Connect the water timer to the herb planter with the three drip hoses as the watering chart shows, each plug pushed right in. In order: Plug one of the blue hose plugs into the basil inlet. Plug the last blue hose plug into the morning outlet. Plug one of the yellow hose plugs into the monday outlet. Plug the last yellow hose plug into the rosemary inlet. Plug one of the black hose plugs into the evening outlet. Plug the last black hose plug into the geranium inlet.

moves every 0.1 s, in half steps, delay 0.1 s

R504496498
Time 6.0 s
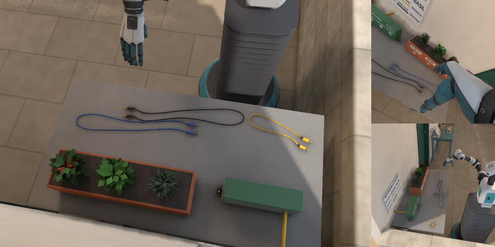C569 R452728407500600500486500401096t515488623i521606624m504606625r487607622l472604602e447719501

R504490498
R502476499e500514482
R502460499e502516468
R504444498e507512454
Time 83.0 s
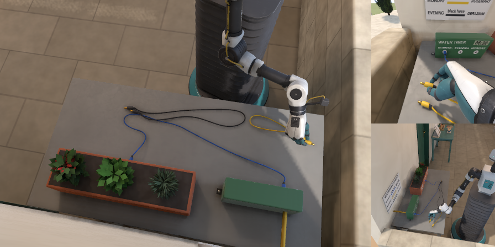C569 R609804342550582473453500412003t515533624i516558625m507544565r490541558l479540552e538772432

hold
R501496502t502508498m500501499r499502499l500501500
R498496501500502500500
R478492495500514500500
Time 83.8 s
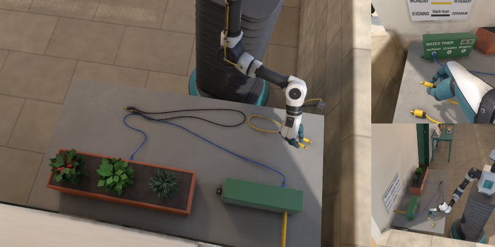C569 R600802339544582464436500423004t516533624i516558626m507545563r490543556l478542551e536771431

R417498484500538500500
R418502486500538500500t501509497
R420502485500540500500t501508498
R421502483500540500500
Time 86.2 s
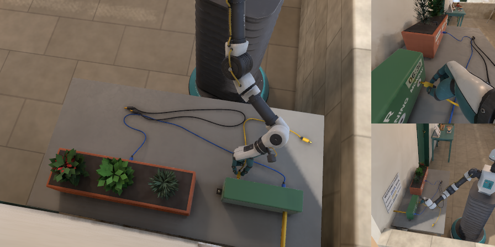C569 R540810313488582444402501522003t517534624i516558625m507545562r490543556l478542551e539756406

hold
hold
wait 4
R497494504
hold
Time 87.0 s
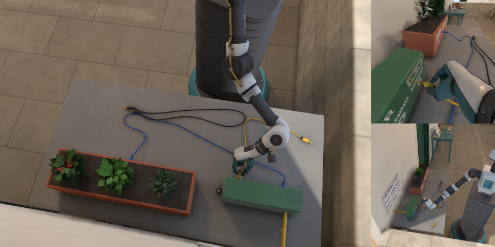C569 R541810313488582444402501522003t517534624i516558625m507545562r490543556l478542551e540756406

hold
hold
R500496500
R499496498
R499496498
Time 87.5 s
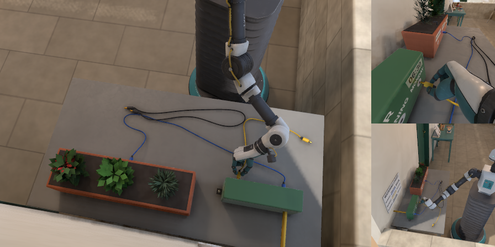C569 R540810313488582444402501522003t517534624i516558625m507545562r490543556l478542551e539756406

R499496498
R499496498
R499496498
R499494498
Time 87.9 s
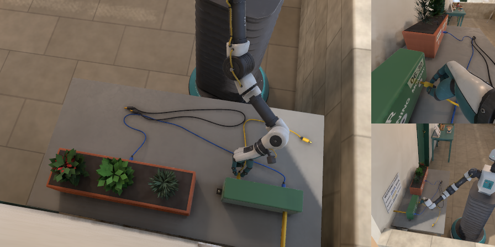C569 R540810312488582444402501522003t517534624i516558625m507545562r490543556l478542551e540756405

R499494498
R499496498
R498496496
hold
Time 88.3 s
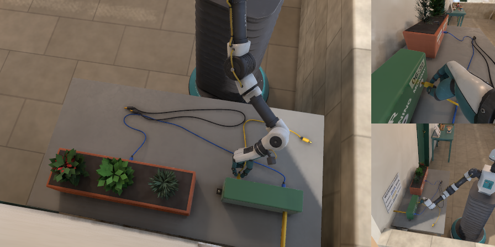C569 R540810311488582444402501522003t516534624i516558625m507545562r490543556l478542551e541755405

Rt501509498i502490497
Rt501511497i502488496
Rt502512496i503487495
Rt502514495i502485494
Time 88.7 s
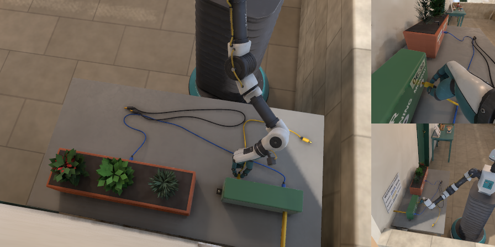C569 R540810310488582444402500522003t516534624i516558626m507545562r490543556l478542551e542755405

Rt503517494i503483492
R500494496i503483493
R499494494t503518494i503483493
R498494492
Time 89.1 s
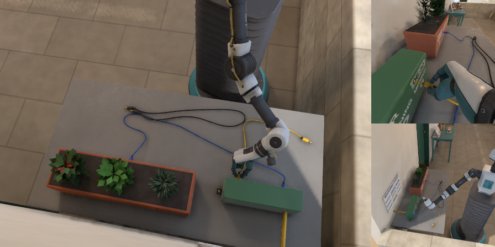C569 R540810310488582444403500522002t516534624i517557625m507545562r490543556l478542551e542754404

Rt501509498i501491497
R500496500t500499500i501500500
R502498513t501498500i501502500
R503502530498496501500t501496500i500503500
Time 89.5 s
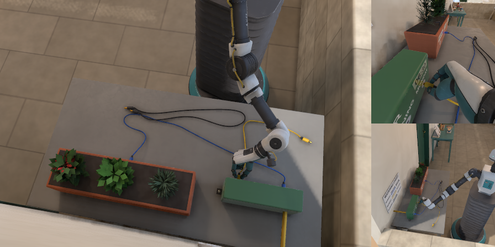C569 R540810309488582444402500522003t515534624i516558625m507545562r490543556l478542551e543754404

R504502536501494502500t500507498i500494498m500498511r500498509l501497508
R503500525t500513497i501489497m500498508r500498506l501498505
R501496506t500511498i501491498m500500502r500500501l500500501
R498496496t500506499i501495499m500500497l501500498
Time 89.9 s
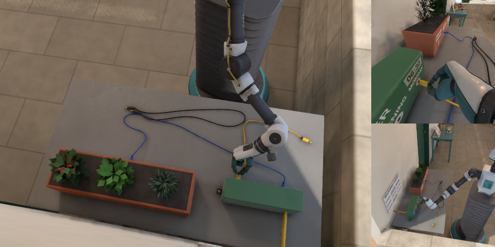C569 R540810314489582444402500519000t516536623i517556624m507543570r490541562l479539557e537757407

R500494491t500508498i501493498m500500497l501501498
R501494488t500507498i501494498m500500497r500501497l500501498
R500494487t501509497i501492497m500500497l500500498
R499492485t502510496i501490496r500501497l500500498
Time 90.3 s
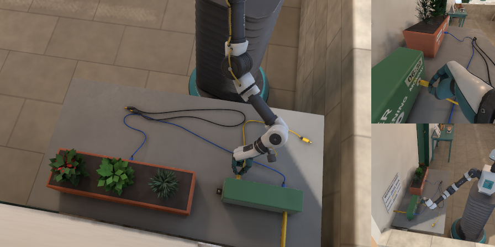C569 R540810313488582444402500520000t514537624i517556625m507544566r490542559l479541554e539756406

R499492485t502508497i501491497m500501498l500501498
R500494482t502504499i501494498m500501500r500500501l500501500
R501494484m500500502r500499502l501499502
R501492488m500499504r500499503l501499503
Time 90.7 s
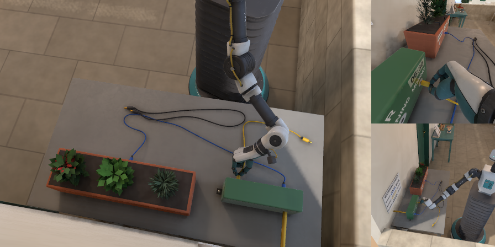C569 R540810311488582444402499520000t513538623i516556625m507545564r490542557l478542551e541755405

R500494496t502505499r500499503
R499496503l500500502
R498498510m499500501
R499498512
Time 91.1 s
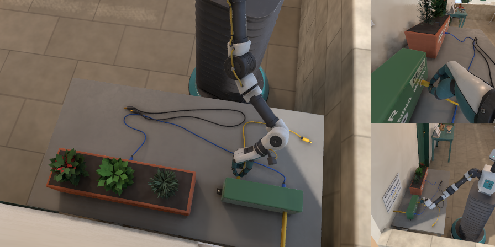C569 R540810311488582444402500520000t514538624i516556625m507544568r490541560l479540555e541755405

R501498511t501506498m500500501
Rt501507498i501493498m500500499r500500499l501500499
Rt500509497i501492497
Rt500510497i501491497m500501498r500501498l500500498
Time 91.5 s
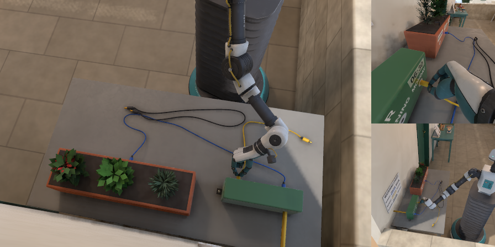C569 R540810312489582444402500520000t516537624i516555625m506544568r490541561l479540555e539756406

Rt500511496i501490496
Rt500512496i502489496
Rt500513495i502488495m500500499r500500499
Ri502489496
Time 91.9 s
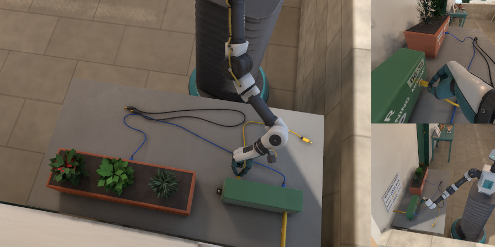C569 R540810312488582444402500520000t516537624i516554624m506545566r490542559l478540553e539756406

Rt500506498i501496498m500500502r500499502l501500501
Rt499495500i499507500r500499505l500500503
Rt499489501i499513501m500498505r500499504l500499503
Rt498488500i498513501m500500504
Ri499508501m500500502r500500502l500500502
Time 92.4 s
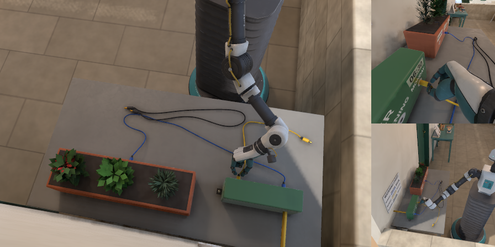C569 R540810312488582444402500520008t516530624i516564625m506543570r490541563l478540556e539756406

Rt500497500m500500502
Rm500500502r500500502
R501490506m500500502r500500502l501500501
R502474517i500499500m500500502
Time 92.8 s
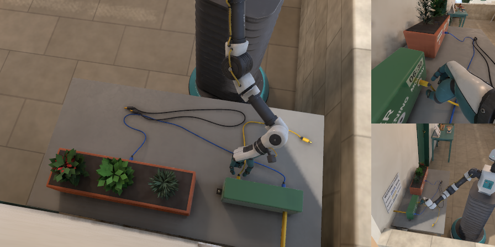C569 R540810312489582444402500520016t515525624i515568626m507544573r490540565l478540558e539756406

R504460531l500500501
R506450546l500499501
R510450553
R510454553
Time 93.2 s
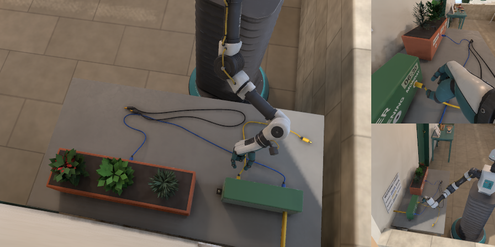C569 R541803319489582444402500519015t515525624i515568626m507543574r490541566l478539559e532758409

R508464545
R507478528
hold
hold
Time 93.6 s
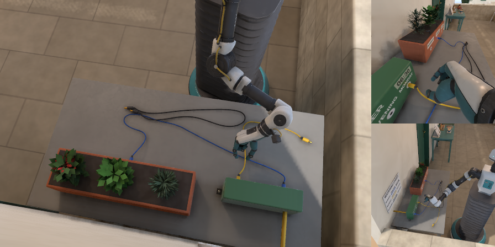C569 R543797326489582444402500519015t515525624i515568626m507543574r490541566l479539559e525759411

hold
hold
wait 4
R518494514500486500500
R534490528500472500500
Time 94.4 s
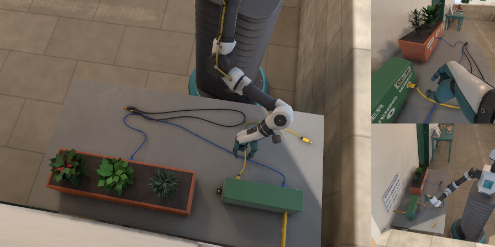C569 R543797326489582444402500520015t515525624i515568626m507543574r490541566l479539559e525759411

R549488541500462500500
R556490546500462500500
R560494547498462501500
R564500545499462498500
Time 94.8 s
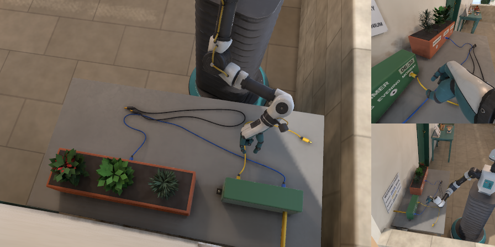C569 R552796332501582443400500497015t515525624i515568626m507543574r490541566l479539559e521762417

R565502542500462500500
R566504539500462500500
R564506540500462500500
R563508539499462498500
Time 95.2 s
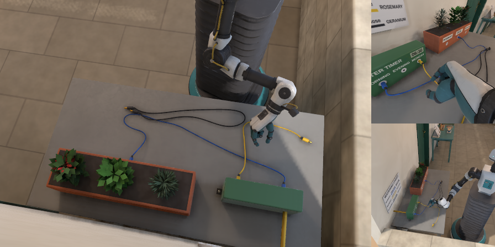C569 R565796341516582445404500471015t515525624i515568626m507543574r490541566l479539559e522768426

R565510538499462498500
R567512537500460500500
R567514534500462500500
R567516532500462500500
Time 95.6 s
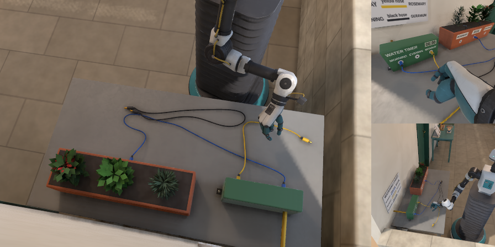C569 R578799349530582451415500447015t515525624i515568626m507543574r490541566l479539559e524772435

R566520531499462498500
R565522529499462498500
R562526523499462498500
R554526516500462500500
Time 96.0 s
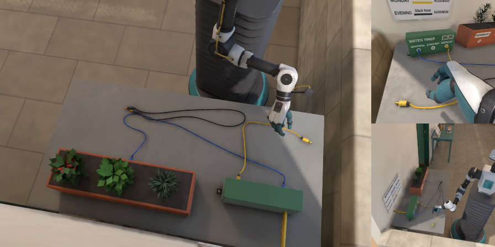C569 R592803355542582461432500427015t515525624i515568626m507543574r490541566l479539559e527774443

R541526507500466500500
R528520502500474500500
R513512500500484500500
hold
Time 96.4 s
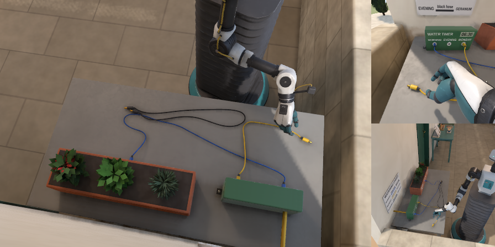C569 R601809357550582472450500413015t515525624i515568626m507543574r490541566l479539559e528775445

hold
hold
R529514486
R553530472
